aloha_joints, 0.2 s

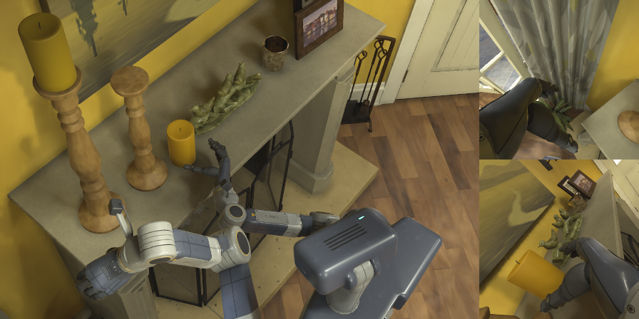R joints 34 37 -67 97 -47 -81 158, 624 -238 76, 100 1 -6, 1 -100 0, 96, tips 15 -12 123, 21 104 125, 4 106 126, -13 107 122, -28 104 102. L joints -36 104 32 87 -88 -113 28, 484 242 314, 40 -27 -88, -31 -94 15, 96, tips 15 12 123, 21 -106 124, 4 -106 125, -13 -107 122, -28 -104 102. Torso joints 798. Camera -34 495 1466, 33 -47 -82, -79 -61 3
[-0.627, 1.815, 0.551, 1.522, -1.544, -1.970, 0.486, 1.00, 0.015, 0.012, 0.123, 0.021, -0.106, 0.124, 0.004, -0.106, 0.125, -0.013, -0.107, 0.122, -0.028, -0.104, 0.102, 0.586, 0.653, -1.177, 1.697, -0.829, -1.406, 2.756, 1.00, 0.015, -0.012, 0.123, 0.021, 0.104, 0.125, 0.004, 0.106, 0.126, -0.013, 0.107, 0.122, -0.028, 0.104, 0.102, 0.798]

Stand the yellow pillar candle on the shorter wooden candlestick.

[-0.628, 1.812, 0.552, 1.524, -1.542, -1.969, 0.487, 1.00, 0.015, 0.012, 0.123, 0.021, -0.106, 0.124, 0.004, -0.106, 0.125, -0.013, -0.107, 0.122, -0.028, -0.104, 0.102, 0.396, 0.769, -1.097, 1.493, -0.823, -1.538, 2.846, 1.00, 0.015, -0.011, 0.124, 0.021, 0.104, 0.125, 0.004, 0.104, 0.126, -0.012, 0.105, 0.122, -0.028, 0.103, 0.103, 0.799]
